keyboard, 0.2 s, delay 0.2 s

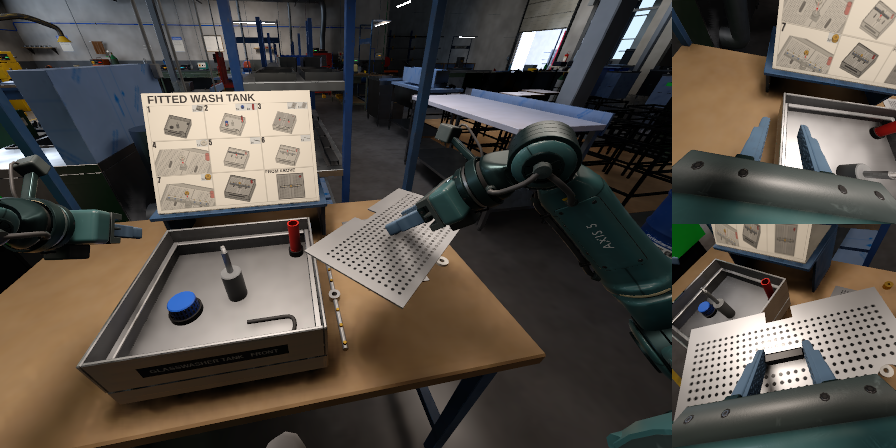R 116 241 366, -56 71 43, 63 3 77, 50. L -399 273 371, -7 65 76, 100 1 8, 40. Base. Head -10 34. Camera 494, 0 56 83, 100 0 0

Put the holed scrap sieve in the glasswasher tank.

R> x12 B 31 12 -0.1
